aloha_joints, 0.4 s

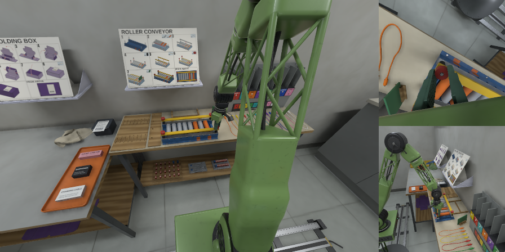R joints 9 21 132 0 26 -52, 594 -82 75, 1 0 -100, -70 72 -1, 25. Torso joints 553. Base. Camera 23 182 627, 74 -11 -66, -15 -99 0
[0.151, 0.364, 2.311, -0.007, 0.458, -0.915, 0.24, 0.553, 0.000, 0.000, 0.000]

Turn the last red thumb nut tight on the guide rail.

[0.153, 0.364, 2.312, 0.001, 0.459, -0.253, 0.15, 0.553, 0.000, 0.000, 0.000]
